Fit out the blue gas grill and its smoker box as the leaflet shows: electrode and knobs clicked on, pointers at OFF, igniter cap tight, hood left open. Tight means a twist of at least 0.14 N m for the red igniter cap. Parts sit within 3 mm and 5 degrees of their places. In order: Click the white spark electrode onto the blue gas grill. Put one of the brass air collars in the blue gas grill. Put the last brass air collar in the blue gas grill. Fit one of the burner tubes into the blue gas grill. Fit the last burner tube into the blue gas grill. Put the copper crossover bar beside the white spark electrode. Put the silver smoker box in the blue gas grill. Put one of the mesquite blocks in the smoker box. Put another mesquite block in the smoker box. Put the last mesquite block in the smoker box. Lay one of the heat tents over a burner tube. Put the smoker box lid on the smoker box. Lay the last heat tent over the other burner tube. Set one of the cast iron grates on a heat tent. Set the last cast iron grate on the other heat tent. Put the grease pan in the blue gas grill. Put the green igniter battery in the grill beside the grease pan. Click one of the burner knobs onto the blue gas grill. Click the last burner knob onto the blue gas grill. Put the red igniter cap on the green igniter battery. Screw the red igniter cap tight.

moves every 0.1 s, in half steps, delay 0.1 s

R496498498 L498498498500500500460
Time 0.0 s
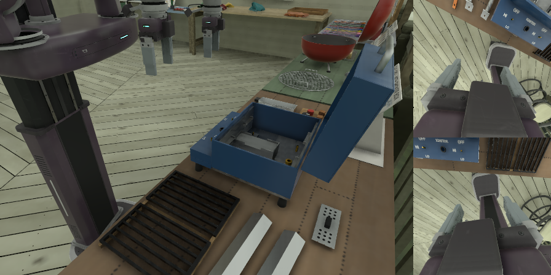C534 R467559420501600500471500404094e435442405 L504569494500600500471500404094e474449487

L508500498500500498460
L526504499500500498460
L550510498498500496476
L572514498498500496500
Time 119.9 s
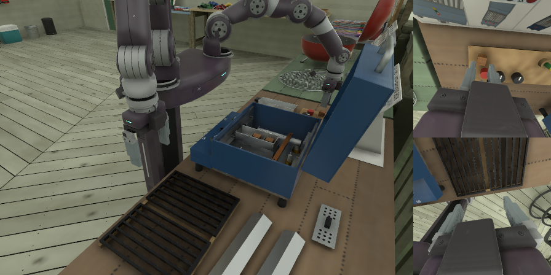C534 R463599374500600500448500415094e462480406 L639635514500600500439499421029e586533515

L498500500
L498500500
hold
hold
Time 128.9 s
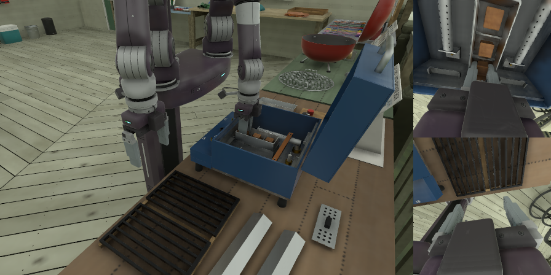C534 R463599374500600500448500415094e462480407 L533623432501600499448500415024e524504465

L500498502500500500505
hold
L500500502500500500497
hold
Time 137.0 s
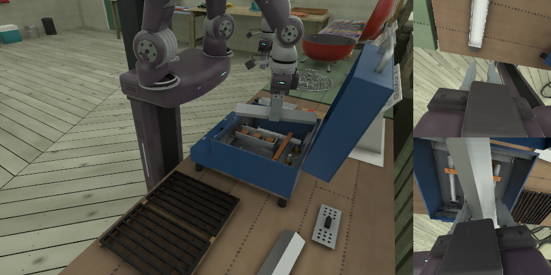C534 R553590416500600499471499404058e504485428 L568599544500600500448500415028e535482528

R551504596502542500500
R545530584502532498500
R536556565502520498500
R523562543502510498500
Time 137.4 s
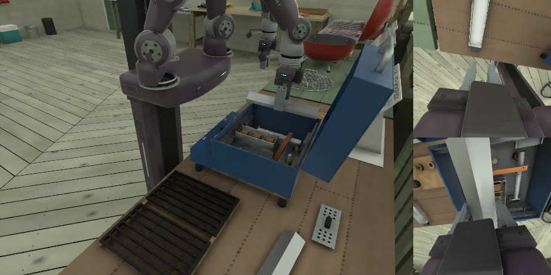C534 R561595432499600499450499414058e510489434 L568599544500600500448500415028e535482528

R513552524
R504538510
R498524502
R498510500
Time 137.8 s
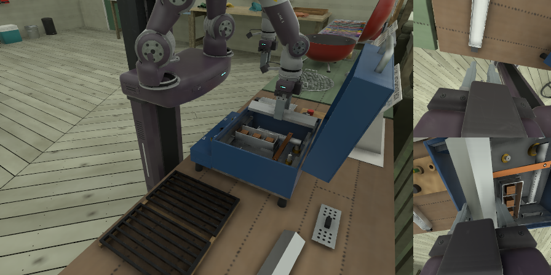C534 R564605437500600500447500415058e517497437 L568599544500600500448500415028e535482528

R498502500
hold
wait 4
R496498498
hold
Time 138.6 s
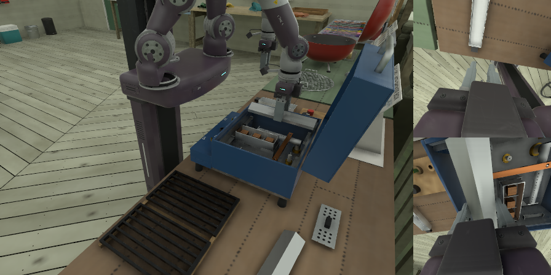C534 R564606437500600500447500415058e518498437 L568599544500600500448500415028e535482528

R496496498
hold
hold
R490508498498500500500
R486518496496500498500
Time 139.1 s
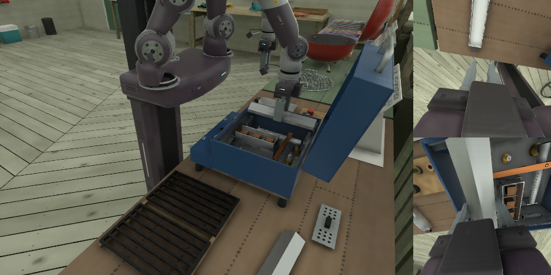C534 R564607437500600500447500415058e518498437 L568599544500600500448500415028e535482528

R488520498
R494516498
R496508500
hold
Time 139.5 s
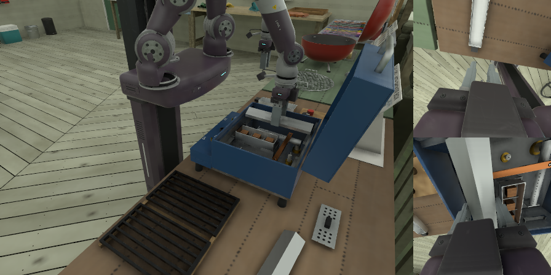C534 R563611436501600498447499415058e519499437 L568599544500600500448500415028e535482528

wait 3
R498498500
R498500502500500498500
R498510502504500496500
R498520502508500494500
